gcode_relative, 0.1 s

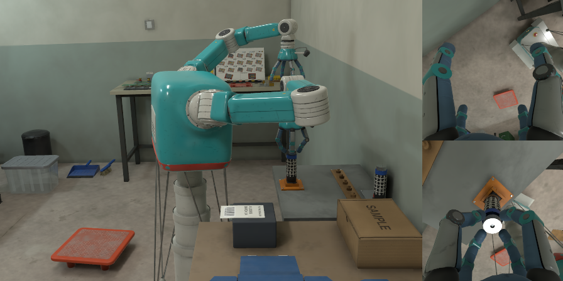R 320 -227 130, 0 -1 -100, -95 32 0, 32, tips 0 -23 123, 23 0 123, 0 23 123, -23 0 123. L 489 275 295, 0 0 -100, 0 -100 0, 126, tips 0 73 123, 73 0 123, 0 -73 123, -73 0 123. Base. Camera -206 -1588 583, 18 95 -28, 98 -19 -4

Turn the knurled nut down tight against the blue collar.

T1 G91 G1 X-0.2 Y0.1 Z-0.3 A0.1 B0.3 C11.7 S32.8
